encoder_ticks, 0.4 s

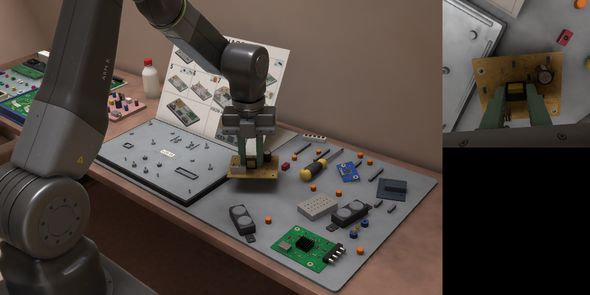R joints -8 43 91 0 46 -26, 546 1 770, 0 0 -100, 56 -83 0, 24. Torso joints 351. Base. Camera -167 -620 1355, 61 61 -50, 68 -73 -7
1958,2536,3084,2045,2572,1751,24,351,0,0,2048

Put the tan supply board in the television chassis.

1869,2533,3076,2046,2581,1496,19,351,0,0,2048
